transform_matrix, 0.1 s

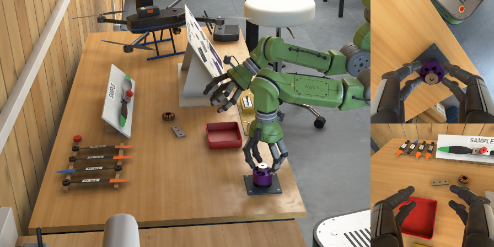R 577 -232 123, 79 -3 -62, -3 -100 0, 71, tips 18 -43 147, 18 43 147, -18 43 147, -18 -43 147. L 535 110 66, 0 0 -100, -57 82 0, 42, tips 19 29 147, 18 -29 147, -18 -29 147, -18 29 147. Base. Camera 1106 1453 994, -22 -85 -48, -96 27 -4
right matrix: 0.617 -0.035 0.786 0.577 -0.023 -0.999 -0.026 -0.232 0.787 -0.002 -0.618 0.123; gripper: 0.071; thumb: 0.018 -0.043 0.147; index: 0.018 0.043 0.147; middle: -0.018 0.043 0.147; ring: -0.018 -0.043 0.147
left matrix: -0.819 -0.573 0.003 0.535 -0.573 0.819 -0.001 0.110 -0.002 -0.002 -1.000 0.066; gripper: 0.042; thumb: 0.019 0.029 0.147; index: 0.018 -0.029 0.147; middle: -0.018 -0.029 0.147; ring: -0.018 0.029 0.147
base: 0.000 0.000 0.000

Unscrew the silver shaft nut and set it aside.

right index: 0.018 0.044 0.147; middle: -0.018 0.044 0.147; ring: -0.018 -0.044 0.147
left matrix: -0.996 -0.086 0.002 0.533 -0.086 0.996 -0.002 0.114 -0.001 -0.002 -1.000 0.066; middle: -0.018 -0.028 0.146
